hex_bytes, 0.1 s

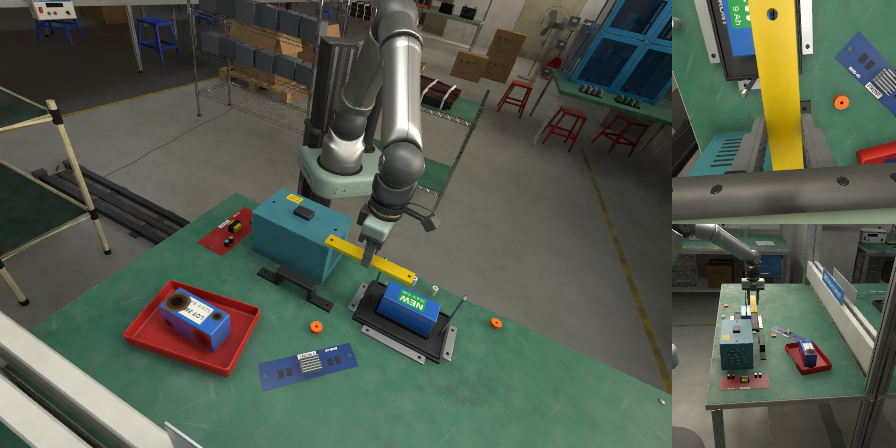R 158 478 493, 0 100 0, -44 0 -90, 31. Base. Camera 662, 11 63 77, 98 -17 0

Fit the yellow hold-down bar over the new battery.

91A7A57CF800800800FFF800800800
